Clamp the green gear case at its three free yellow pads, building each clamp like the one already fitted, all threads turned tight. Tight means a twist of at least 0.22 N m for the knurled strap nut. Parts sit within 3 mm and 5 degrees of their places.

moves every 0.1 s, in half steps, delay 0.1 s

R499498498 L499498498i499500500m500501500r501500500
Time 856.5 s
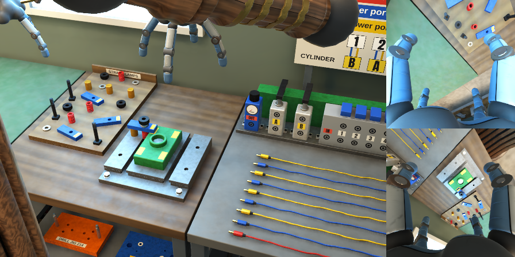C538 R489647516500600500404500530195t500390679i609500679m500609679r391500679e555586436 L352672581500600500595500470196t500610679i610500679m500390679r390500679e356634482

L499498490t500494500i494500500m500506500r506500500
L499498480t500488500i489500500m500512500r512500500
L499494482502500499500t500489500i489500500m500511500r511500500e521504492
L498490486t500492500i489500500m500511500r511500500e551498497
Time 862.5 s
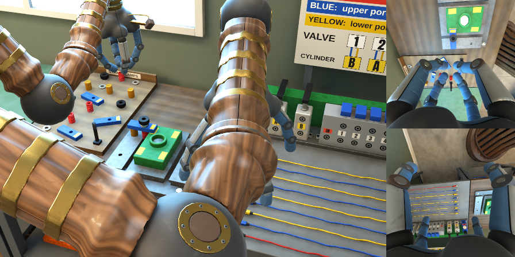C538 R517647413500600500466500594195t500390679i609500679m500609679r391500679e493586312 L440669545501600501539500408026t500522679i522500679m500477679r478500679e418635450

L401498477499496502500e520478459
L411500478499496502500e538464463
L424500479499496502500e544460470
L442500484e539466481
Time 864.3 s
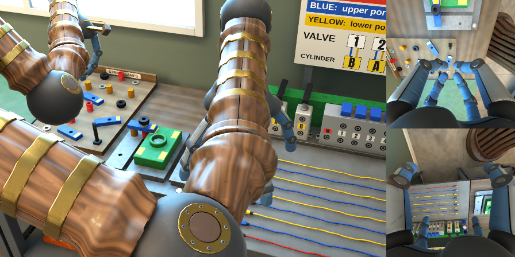C538 R517647413500600500466500594195t500390679i609500679m500609679r391500679e493586312 L414669537500600500543500410026t500522679i522500679m500477679r478500679e427626438

R498524501e501528504 L498526501e503526503
R498536501e501538504 L496538501e502538501
R498546501e501544504 L498548501e500540500
R496550501e499546504 L498550501e500542500
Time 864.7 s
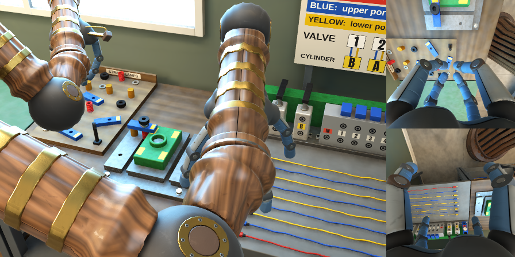C538 R517653413500600500466500594195t500390679i609500679m500609679r391500679e493592312 L414675537500600500543500410026t500522679i522500679m500477679r478500679e427631438

R496546501e499546504 L496546501e500542500
R496540501e501542504 L496542501e501542502
R496538501e501540504 L496540501e501542502
R498538501e501540504 L498540501e502540501
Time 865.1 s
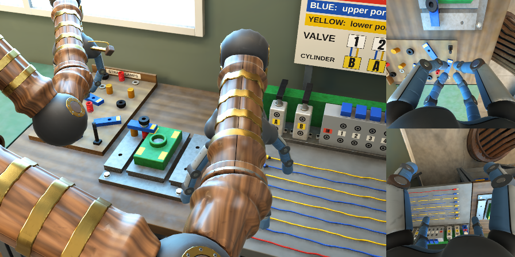C538 R517664413500600500466500594195t500390679i609500679m500609679r391500679e493602312 L414685537500600500543500410026t500522679i522500679m500477679r478500679e426641438

R498540501e501540504 L498540501e502540501
R498538501e501540504 L498540501e502540501
R496538501e501542504 L496540501e501540502
R496538501e501540504 L496540501e501540502
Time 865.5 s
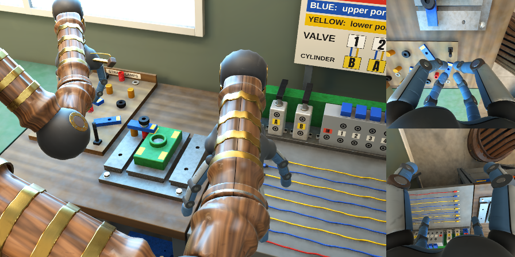C538 R517673413500600500466500594195t500390679i609500679m500609679r391500679e493611312 L414694537500600500543500410026t500522679i522500679m500477679r478500679e426650438

R496538501e503538503 L496538501e502540501
R498538501e503540503 L498538501e502540501
R498534501e503540503 L498536501e503540503
R498524501e503534503 L498526501e503538505
